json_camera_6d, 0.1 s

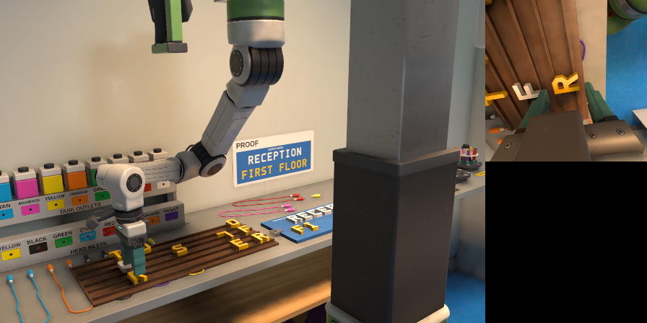R -278 264 1083, 3 97 23, 57 17 -80, 64. Base. Camera 1406, -2 -97 -23
{"arm": {"position": [-0.278, 0.264, 1.083], "rotation": [0.819, -0.157, 0.552, 0.573, 0.170, -0.801], "gripper": 0.064}, "base": [0.000, 0.000, 0.000]}

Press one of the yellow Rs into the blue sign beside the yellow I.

{"arm": {"position": [-0.278, 0.265, 1.083], "rotation": [0.819, -0.152, 0.553, 0.573, 0.174, -0.801], "gripper": 0.064}, "base": [0.000, 0.000, 0.000]}
